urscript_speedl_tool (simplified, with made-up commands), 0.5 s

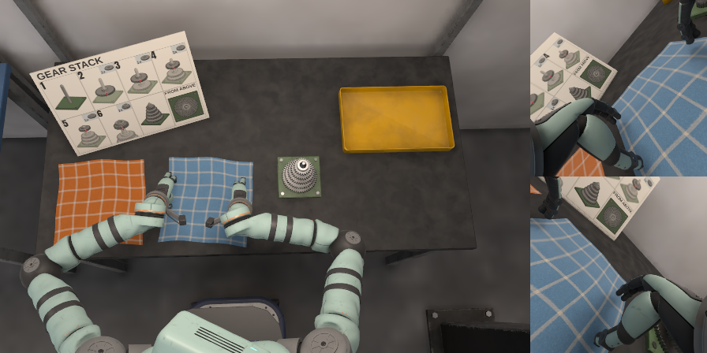R -53 1361 311, 1 100 2, 7 -2 100, 64, tips 13 1 104, 18 78 106, 3 78 105. L -251 1361 326, 0 100 2, -7 2 -100, 63, tips 13 -2 105, 18 -78 105, 4 -77 105. Base. Camera 1399, 2 96 27, 100 -2 0

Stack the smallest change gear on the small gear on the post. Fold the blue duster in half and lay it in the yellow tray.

right: speedl(in_tool([-0.005, 0.000, 0.030, 0.00, 0.02, 0.02]), a=5)
right: rq_move(53)
right: set_thumb([0.000, 0.000, 0.000])
right: set_index([0.000, 0.000, 0.000])
right: set_middle([0.000, 0.000, 0.000])
left: speedl(in_tool([0.002, 0.002, 0.033, 0.00, 0.00, 0.00]), a=5)
left: rq_move(55)
left: set_thumb([0.000, 0.000, 0.000])
left: set_index([0.000, 0.000, 0.000])
left: set_middle([0.000, 0.000, 0.000])
set_base([0.000, 0.000, 0.000])
